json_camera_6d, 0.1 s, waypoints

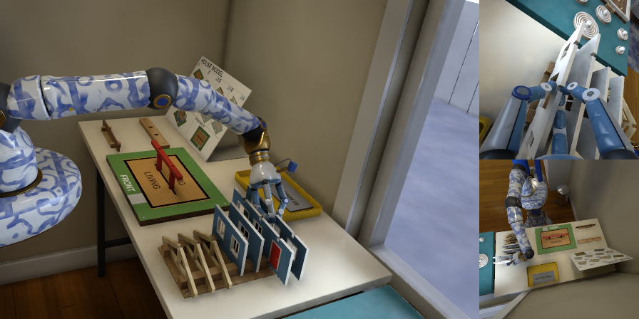R 88 154 1224, 20 95 -24, -89 7 -45, 3, tips 0 -13 146, 5 5 145, -6 5 144. Base. Camera 764, 13 -88 -46
{"arm": {"position": [0.088, 0.154, 1.224], "rotation": [0.413, -0.307, -0.857, -0.889, 0.069, -0.453], "gripper": 0.003, "thumb": [0.000, -0.013, 0.146], "index": [0.005, 0.005, 0.145], "middle": [-0.006, 0.005, 0.144]}, "base": [0.000, 0.000, 0.000]}

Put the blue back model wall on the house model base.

{"arm": {"position": [0.091, 0.137, 1.215], "rotation": [0.413, -0.307, -0.857, -0.889, 0.067, -0.452], "gripper": 0.011, "thumb": [0.000, 0.009, 0.133], "index": [-0.011, -0.013, 0.130], "middle": [0.009, -0.011, 0.131]}, "base": [0.000, 0.000, 0.000]}
